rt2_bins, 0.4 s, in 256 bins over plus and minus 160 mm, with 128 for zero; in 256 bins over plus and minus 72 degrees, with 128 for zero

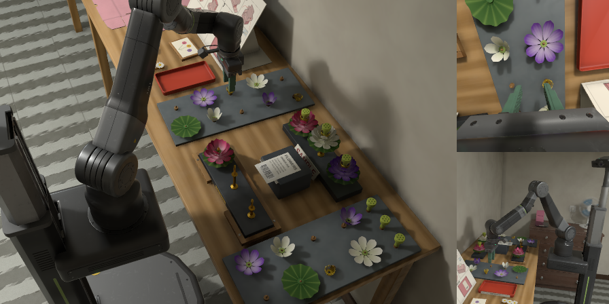R 515 352 897, 0 -1 -100, 0 100 -1, 41. Base. Camera 65 -868 2060, 23 61 -76, 94 -34 0

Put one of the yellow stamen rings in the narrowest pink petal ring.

0 141 153 112 128 128 132 159 128 128 128
